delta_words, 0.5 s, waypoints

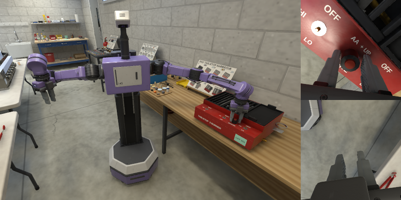R -561 395 766, 0 100 0, -36 0 -93, 24. L 533 572 817, 0 100 0, 93 -1 -36, 38. Base. Camera 710, -1 46 89, 100 1 0

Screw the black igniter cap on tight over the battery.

R right 0 tipaway 0 L right 0 tipaway 0 close 19 B500500500
